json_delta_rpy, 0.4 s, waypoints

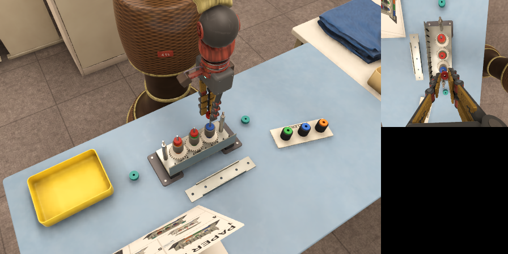R 602 108 155, 0 -1 -100, -92 -40 0, 19. Base. Camera 1100 -4 817, -56 6 -82, 12 99 0

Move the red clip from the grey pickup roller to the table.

{"arm": {"position": {"x": -64.3, "y": -28.6, "z": -9.0}, "rotation": {"roll": 0.0, "pitch": 0.2, "yaw": 0.0}, "grip": 0.09}}
